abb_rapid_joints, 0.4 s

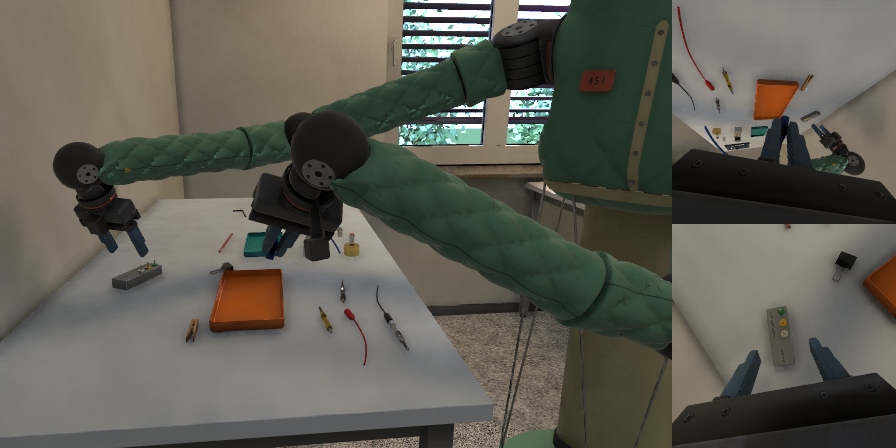R joints 60 44 -51 51 -131 112 149, 869 -676 86, -39 -23 -89, -49 87 -1, 68. L joints 46 1 -37 84 -114 90 106, 816 -207 191, -10 -69 -72, 83 -45 32, 10. Torso joints 740. Camera 1204 357 402, -65 -72 -26, -75 67 0
T_ROB_R: MoveAbsJ [60.4,43.7,-51.4,51.3,-131.1,112.1,148.5], vmax, fine, tool0;
T_ROB_R: g_MoveTo 68.1;
T_ROB_L: MoveAbsJ [46.0,1.5,-36.9,83.8,-114.4,89.6,105.9], vmax, fine, tool0;
T_ROB_L: g_MoveTo 10.3;
Set_torso [739.8];

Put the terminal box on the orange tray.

T_ROB_R: MoveAbsJ [60.7,42.4,-51.2,46.8,-131.3,110.8,149.3], vmax, fine, tool0;
T_ROB_L: MoveAbsJ [46.7,0.7,-36.4,82.6,-115.2,90.5,112.4], vmax, fine, tool0;
T_ROB_L: g_MoveTo 0.0;
